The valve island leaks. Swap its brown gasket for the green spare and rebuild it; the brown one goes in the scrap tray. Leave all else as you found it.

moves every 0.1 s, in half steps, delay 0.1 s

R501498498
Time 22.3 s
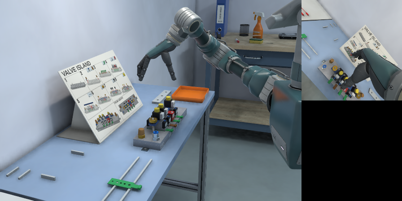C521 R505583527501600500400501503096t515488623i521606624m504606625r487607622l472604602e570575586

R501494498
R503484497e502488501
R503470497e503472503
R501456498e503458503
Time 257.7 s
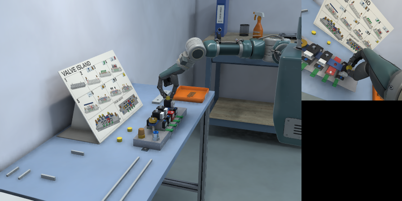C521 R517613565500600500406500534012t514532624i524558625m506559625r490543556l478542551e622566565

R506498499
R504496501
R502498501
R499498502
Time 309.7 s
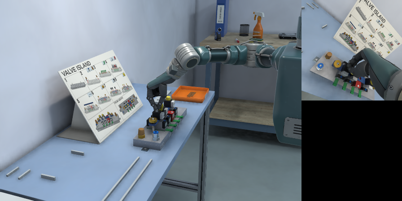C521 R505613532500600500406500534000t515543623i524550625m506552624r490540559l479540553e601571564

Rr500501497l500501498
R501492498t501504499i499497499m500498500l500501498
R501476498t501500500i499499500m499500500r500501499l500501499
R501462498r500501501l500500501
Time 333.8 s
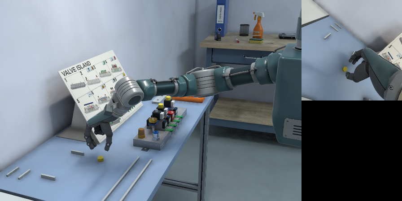C521 R458630485500600500406500534035t515521625i523571625m506572625r490540566l478539559e548588527

R501520498t500501500i500499500m500498500
R501544498t500502500i500498500m500499500
R501550498t501507499i500496499m500496499r500500498l500500499
R500540498t500504500i500495500m501496500r499500500l501500500
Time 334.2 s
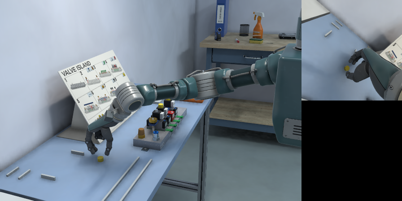C521 R458638485500600500406500534026t515526624i523567625m506568625r490540565l478539559e549591526

R500522498t500505500i500496500m501495500
Rt500500501i501500500m500499500r500500501l500500501
Rt500504499i500499499m500498499r501500500l500500499
Rt500501500i500499500m500499500l500499500
Rt500505500i500497501m500496501
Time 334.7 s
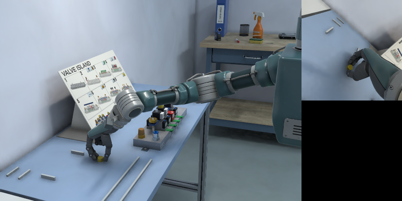C521 R458640484500600500406500534019t515530624i524564625m506565625r490540566l479539559e550593525

Ri500497501l500500501
Rt500505500i500495500m500495500r499500500
Rt500501500i500494500m500499500
Rt500502499i500498499m500498499
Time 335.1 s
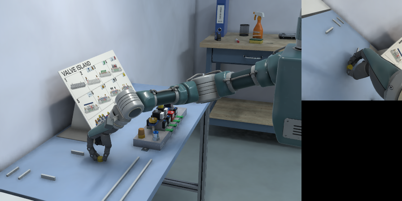C521 R458640485500600500406500534014t515532625i524561626m506562626r490540566l478539560e550593525

Rt500507498i499498499m500497499l500500499
Rt501512496i499497498m500495498r500500497l501500497
Rt501510497
Rr500500497l501501497
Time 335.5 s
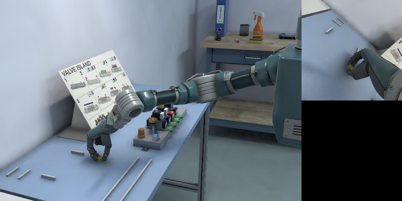C521 R458640485500600500406500534012t515533624i524561625m507562626r490540564l479539558e550593525

Rr500500497l501501497
hold
Ri499495499r500500497l500500498
R504498499r500501497l500500498
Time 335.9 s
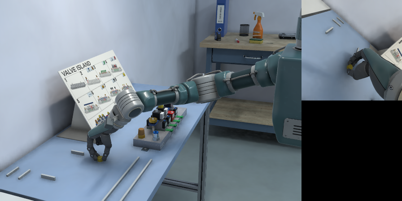C521 R458640485500600500406500534013t515533624i524561625m507562626r490540560l479540554e550593525

R515486511t500509498l500500498
R530472527m499494498r500501498l500501498e522486538
R547454546r500501498l500501498
R560444557
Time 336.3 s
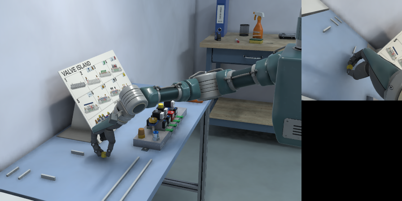C521 R465633492500600500406500534012t515533625i524560626m506561626r490541557l478541552e554591532

R566438564t501511497r500501499l500501499
R566436565t501512496i499495498m500494497r500501499
R568438565e562468563
R568440565r500501499e565466560
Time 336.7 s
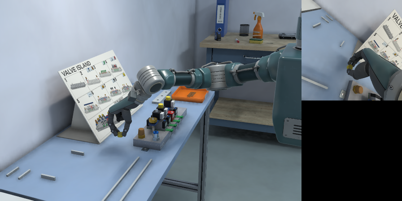C521 R479620506499600500406499534012t515533624i524560625m506561625r490542556l478542551e566586546

R571444566e570466556
R571448568
R572450570
R572454570
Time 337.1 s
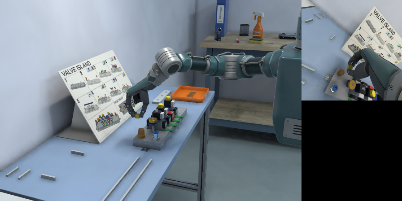C521 R491611519499600500406499534012t515533624i524560625m506561625r490543556l478542551e582579557

R569474567
R563494560
R544512542
R524518521
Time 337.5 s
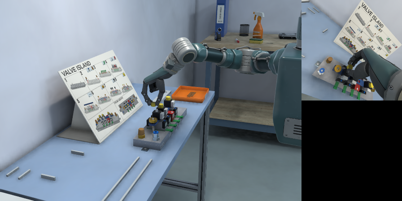C521 R505609532500600500406500534012t515533624i524560625m506561625r490543556l478542551e599577563

R508514506
R502506500
hold
hold
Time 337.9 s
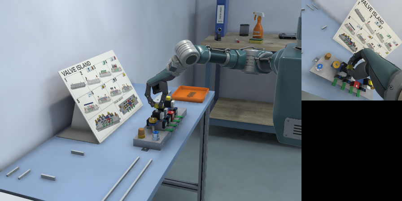C521 R505611532500600500406500534012t515533624i524560625m506561625r490543556l478542551e600577563

hold
R501504496
R502508493
R502510493
R501510498
R501512498
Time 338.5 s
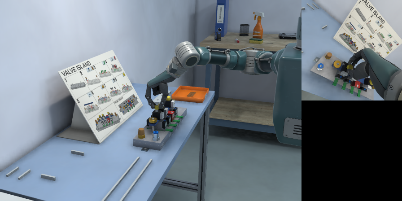C521 R505612532500600500406500534012t515533624i524560625m506561625r490543556l478542551e601578563

R501510498
R501506498t499511497
hold
hold
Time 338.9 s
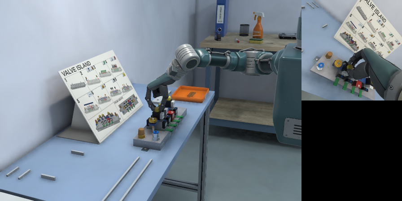C521 R505614532500600500406500534012t515533624i524560625m506561625r490543556l478542551e601579563

R501498498t500509498i499496499m500496499
Rt500503499i500499499m500498499
R501496498t500499500i500501500m500501500
R500494498t500499500i500501500
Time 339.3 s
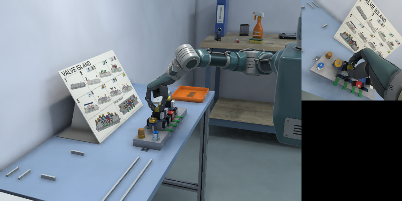C521 R505614532500600500406500534013t515533625i524561625m506562626r490543556l478542551e601578563

R500488498t500498500i500502500m500502500
R498482499t500498500i500503500m500502500
R496480499t500494500i500506500m500505500r500499501l500499501
R492480500i500506500m500505500r500497503l500500503
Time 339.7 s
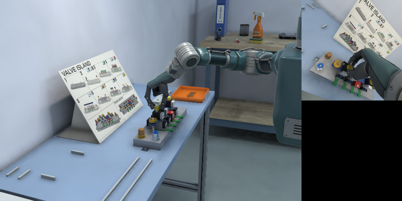C521 R505611532500600500406500534020t515529625i524565625m506565626r490542556l478542551e600578563

R482486503r500498506l500499504
R473494507r500499504l501497504
R473502509r500500503l501498504e485498498
R481504507r500500502l501499504e489494499
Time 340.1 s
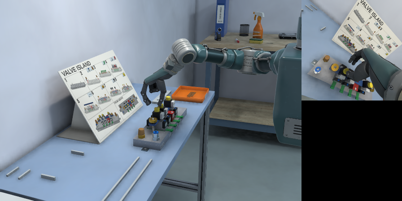C521 R501610534500600500406500534028t514526625i524569625m506569626r490540561l478539556e596577562

R492506502r500500502e496498499
R498510499r500500502
R501514498r500500502l500500501
R501514498r500500502
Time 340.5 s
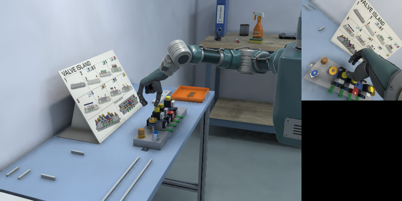C521 R499611535500600500406500534028t514525625i524569625m506569626r490540564l479539559e596577562

R501520498t501499500r500500502
R501524498
hold
hold
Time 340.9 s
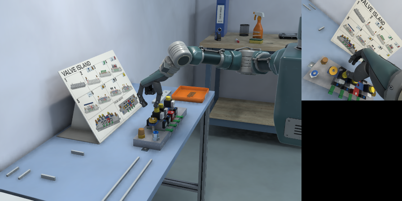C521 R499612535500600500406500534027t515526624i524569625m506569626r490540566l479539559e596578562

R501512498
R501504498t501497501
R501494496
R507488494
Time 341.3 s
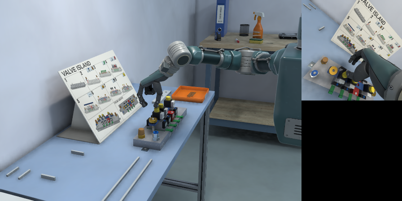C521 R499612535501600500406501534028t515525624i524569625m506569626r490540566l479539559e595578562

R520486489
R531490486t500501500
R531498486
R524504490
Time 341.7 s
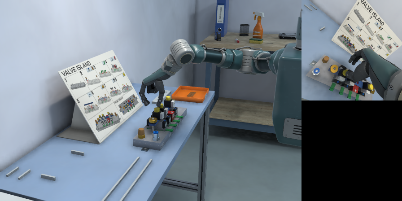C521 R503610533500600500406500534030t516524625i524569625m506569626r490540566l479539559e599577563

R513512493
R505520495t499504500i500498500m500497500
R501520498t499505500i500496500m500495500
R501516498i500496500
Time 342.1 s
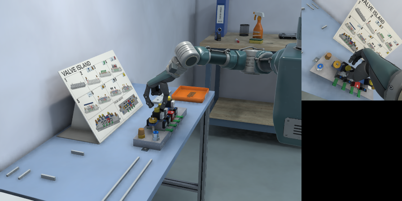C521 R505613532500600500406500534024t515527625i524567625m506566626r490540566l479539559e601578563

R501508498t500502499i499500500m500499499
Rt501507499i500498500m500497499r500500499l500500499
Rt500501500i501500500m500499500r499500500l501500500
Rt500504499i500498499m500497499r500500499l500500499
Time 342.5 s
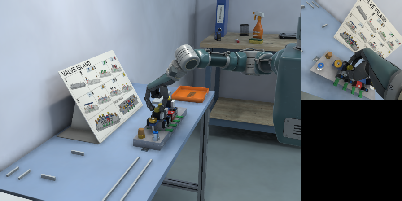C521 R505615532500600500406500534017t515531624i524565625m506563625r490540565l479539559e601578563

Rt501507498i499496499m500496499r500500497l500500498
Rt501510497l501500497
Rm500496499r500500497
Ri500497499m500496498r500500497l501501497
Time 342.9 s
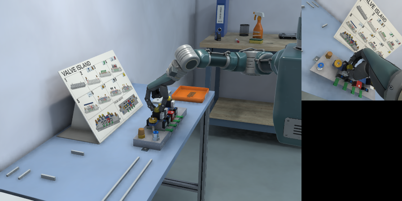C521 R505615532500600500406500534014t515533624i523562625m506561625r490540562l479539556e601578563

R500496498
R500494498r500500497l500500498
R500492498t500509498m500496499r500501497l500500498
Rl500500498
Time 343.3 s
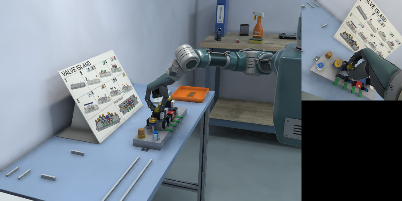C521 R505614532500600500406500534013t515533624i523562624m506561624r490540559l479540554e601578563

Rt500510497r500501498l500501498
Ri500497500m500495499
Rm500495498r499501499l500501499
Rr499501499l500501499
Ri499497499
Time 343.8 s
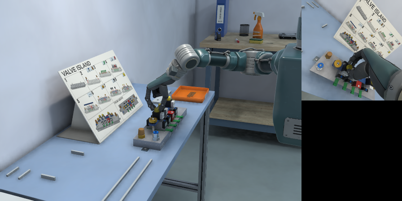C521 R505614532500600500406500534013t515533624i523561625m506560625r490542556l478541551e601578563

Rt501511497r500501499
Rt500506499i500499500m500498499
R501494498t500501500i501500500m500500501r500500501
R501484498t500499500i500501500m500501500r500499501
R501466498t500499500i500502500m500502500
R510448498t500501499i499500500m500500499
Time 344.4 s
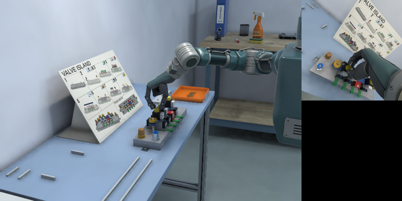C521 R505609532500600500406500534016t515531624i524563625m507562625r490541557l478541551e600577563

R525430502t500495500i500505500m500506500r500499503l500500503
R538426505t500489500i500511500m500511500r500499506l500499503
R545434505t500484500i500516500m500516500l501498506
R538452505t500482500i500518500m500517500r500499503
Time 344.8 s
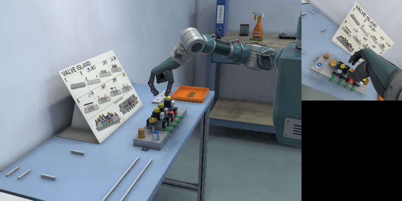C521 R511597534499600500406499534035t515522624i524573625m507573625r490540562l478540555e604572564

R527470501t500482500i500517500m500517500r500500502l500500503
R514482498t500488500i500511500r500500502l500500502
Rr500500502l500500502
Rr500500502
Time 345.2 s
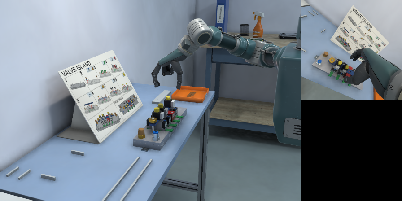C521 R515592534500600500406500534069t515505624i524589625m507589625r490540565l479540559e607570565

hold
hold
hold
hold
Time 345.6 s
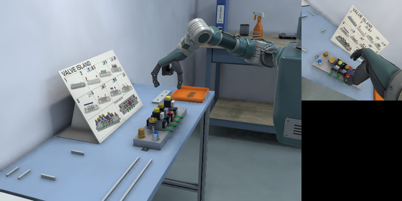C521 R515592534500600500406500534070t515504624i524589625m507589625r490540566l479540559e607570565

hold
hold
hold
hold
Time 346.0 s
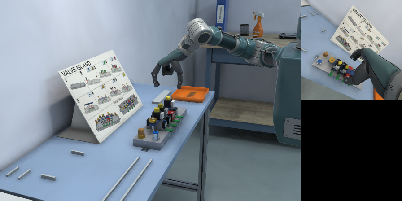C521 R515592534500600500406500534070t515504624i524589625m507589625r490540566l479540559e607570565

done
